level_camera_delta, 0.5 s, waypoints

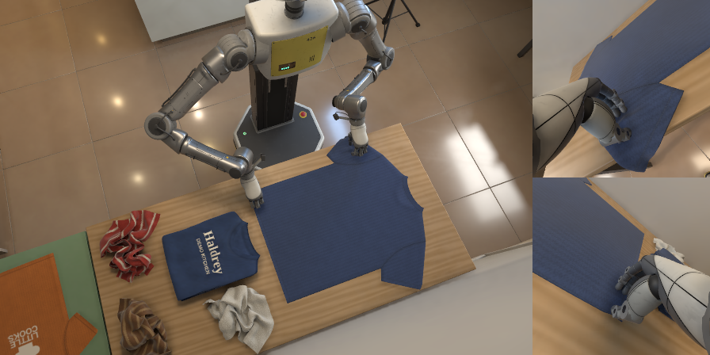R -39 1642 484, 0 100 -1, 33 -1 -94, 31, tips 15 26 134, 25 74 135, 6 73 135, -11 73 131. L 400 1642 717, 0 100 0, -33 0 94, 31, tips 15 -27 134, 25 -73 135, 7 -74 135, -11 -73 131. Base. Camera 2459, 0 94 33, 100 0 0

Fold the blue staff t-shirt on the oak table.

R501503495501500500486t501506500i500492500m500491500r500491500 L502503496501500500487t501493500i500507500m500509500r500509500 B500500500
